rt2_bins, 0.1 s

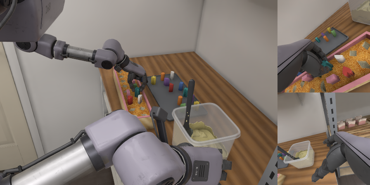R 393 -232 297, 4 73 -68, 99 -12 -7, 96, tips 15 -12 123, 26 105 124, 5 106 125, -16 106 122, -40 102 103. L 293 335 94, 4 -2 -100, -98 -20 -3, 17, tips 14 -29 124, 22 -61 126, 5 -61 125, -12 -42 56, -28 -40 52. Base. Camera 255 -588 698, 4 83 -56, 100 -3 3

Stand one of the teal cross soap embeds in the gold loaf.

0 128 128 128 128 128 128 0 128 128 128 128 128 128 128 128 128 128 128 128 128 128 128 128 128 126 128 128 128 248 128 128 128 128 128 128 128 128 128 128 128 128 128 128 128 128 128 128
